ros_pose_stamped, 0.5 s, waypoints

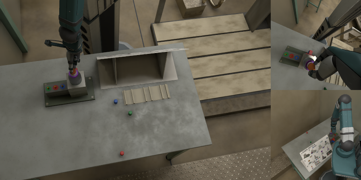R 174 -425 244, 30 -52 -80, -40 70 -59, 13, tips 16 27 124, 15 65 125, 7 45 63. Base. Camera 647 -678 1296, -18 32 -93, 75 65 8
pose: {position: {x: 0.1743, y: -0.4247, z: 0.2445}, orientation: {x: -0.244, y: 0.918, z: -0.302, w: 0.082}}
gripper: {position: 0.0134}
thumb: {thumb_x: 0.0159, thumb_y: 0.0265, thumb_z: 0.1241}
index: {index_x: 0.0150, index_y: 0.0649, index_z: 0.1249}
middle: {middle_x: 0.0068, middle_y: 0.0449, middle_z: 0.0631}
base: {forward: 0.0000, left: 0.0000, turn_left: 0.000}

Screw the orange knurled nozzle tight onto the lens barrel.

pose: {position: {x: 0.1738, y: -0.4253, z: 0.2449}, orientation: {x: -0.245, y: 0.917, z: -0.305, w: 0.082}}
gripper: {position: 0.0266}
thumb: {thumb_x: 0.0158, thumb_y: 0.0185, thumb_z: 0.1242}
index: {index_x: 0.0150, index_y: 0.0741, index_z: 0.1249}
middle: {middle_x: 0.0068, middle_y: 0.0448, middle_z: 0.0691}
base: {forward: -0.0001, left: 0.0000, turn_left: 0.000}
